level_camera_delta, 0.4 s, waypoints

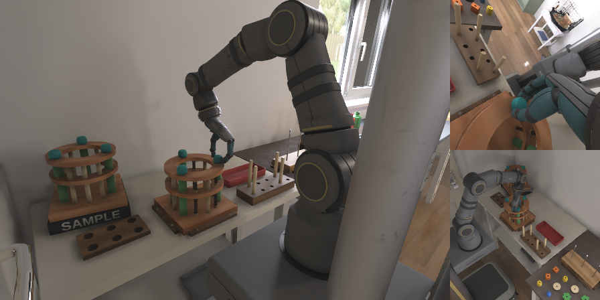R -9 270 680, -18 98 12, 81 21 -54, 22, tips 13 20 105, 20 54 106, 5 56 106. Base. Camera 442, 1 34 94, 100 -3 0

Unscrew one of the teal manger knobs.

R499500501500385499483t500517495i499493498m500495497 B500500500
